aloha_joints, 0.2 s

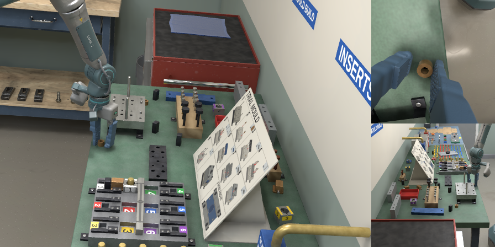R joints -51 67 87 0 25 -25, 401 457 12, 0 0 -100, -97 25 0, 32. Torso joints 419. Base. Camera 834 -1058 967, -9 87 -48, 98 16 11
[-0.889, 1.176, 1.527, 0.006, 0.434, -0.430, 0.36, 0.419, 0.000, 0.000, 0.000]

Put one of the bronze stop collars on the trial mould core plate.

[-0.888, 1.177, 1.525, 0.006, 0.435, -0.431, 0.01, 0.419, 0.000, 0.000, 0.000]
